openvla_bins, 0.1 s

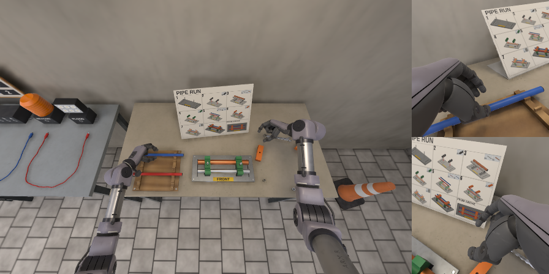R 292 -9 791, -48 54 69, -18 -83 52, 26, tips 15 18 124, 23 74 126, 5 43 74, -11 40 66, -27 38 59. L -278 91 844, 48 14 87, -1 99 -16, 25, tips 15 -27 124, 22 -67 126, 5 -67 125, -11 -40 66, -27 -37 59. Base. Head 0 63. Camera 853, 0 -45 -89

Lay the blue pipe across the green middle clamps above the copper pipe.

128 128 128 128 128 128 69 128 128 128 128 128 128 128 128 128 128 128 128 128 128 128 128 128 128 128 128 128 66 128 128 128 128 128 128 128 128 128 128 128 128 128 128 128 128 128 128 128 128
